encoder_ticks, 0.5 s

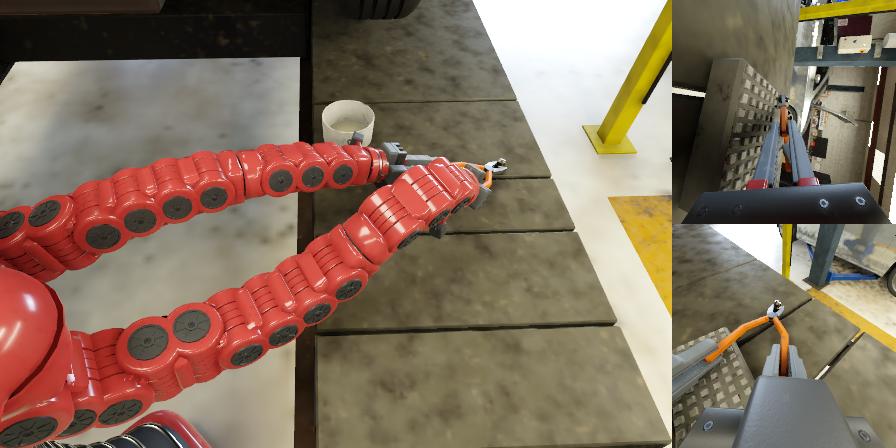R joints 20 29 0 10 17 -26 -15, 882 -349 1113, 77 3 -64, 1 -100 -5, 11. L joints -45 35 11 -5 9 -4 -98, 869 -252 1120, 84 -44 -32, 33 -4 94, 11. Torso joints 658. Camera 197 -592 1810, 47 43 -77, 68 -73 1
2271,2374,2047,2158,2245,1757,1876,11,1533,2444,2174,1989,2151,2006,929,11,658

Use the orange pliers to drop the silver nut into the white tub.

2284,2384,2033,2168,2224,1736,1913,0,1457,2402,2214,2079,2128,1927,998,0,658
